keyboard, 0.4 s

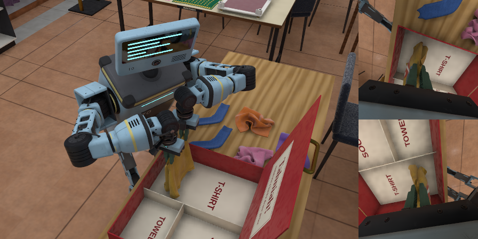R -38 1025 890, 2 100 4, -91 0 42, 8. L 20 1025 1019, -1 100 -4, 94 0 -34, 8. Base. Camera 2056, 0 67 74, 100 0 0

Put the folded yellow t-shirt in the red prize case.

R> d22 f32 s11 x1 L> d22 f31 s11 q1 x3
